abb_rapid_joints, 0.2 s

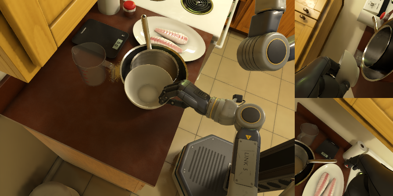R joints -39 94 54 95 -67 -102 -47, 525 -220 355, 0 0 -100, 100 0 0, 96, tips 15 -12 123, 21 106 124, 4 106 125, -13 107 122, -28 104 102. L joints 50 71 -100 131 -2 -78 52, 484 123 211, 62 22 -75, -74 46 -48, 0, tips 18 -42 121, 20 -56 123, 6 -51 125, -12 -53 120, -27 -54 108. Torso joints 677. Camera 470 445 802, 10 -45 -89, -91 -39 9
T_ROB_R: MoveAbsJ [-38.8,94.4,54.5,95.2,-66.6,-102.2,-47.2], vmax, fine, tool0;
T_ROB_R: g_MoveTo 96.0;
T_ROB_R: Set_thumb [14.9,-12.0,123.1];
T_ROB_R: Set_index [21.1,105.6,124.2];
T_ROB_R: Set_middle [3.9,106.3,125.3];
T_ROB_R: Set_ring [-12.5,106.7,121.6];
T_ROB_R: Set_little [-28.1,104.3,102.2];
T_ROB_L: MoveAbsJ [50.2,70.5,-100.5,131.2,-1.6,-77.8,52.0], vmax, fine, tool0;
T_ROB_L: g_MoveTo 0.0;
T_ROB_L: Set_thumb [18.0,-42.5,120.7];
T_ROB_L: Set_index [20.4,-56.3,123.0];
T_ROB_L: Set_middle [5.6,-51.1,124.5];
T_ROB_L: Set_ring [-11.8,-52.7,120.2];
T_ROB_L: Set_little [-27.1,-54.2,108.5];
Set_torso [676.7];

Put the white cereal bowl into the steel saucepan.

T_ROB_R: MoveAbsJ [-38.8,94.5,54.4,95.3,-66.7,-102.3,-47.2], vmax, fine, tool0;
T_ROB_L: MoveAbsJ [38.5,69.8,-97.2,125.8,-1.3,-80.0,52.0], vmax, fine, tool0;
T_ROB_L: Set_thumb [19.6,-77.5,98.2];
T_ROB_L: Set_index [19.8,-36.5,112.9];
T_ROB_L: Set_middle [4.8,-38.0,116.3];
T_ROB_L: Set_ring [-11.3,-49.3,118.6];
T_ROB_L: Set_little [-26.3,-52.5,107.8];
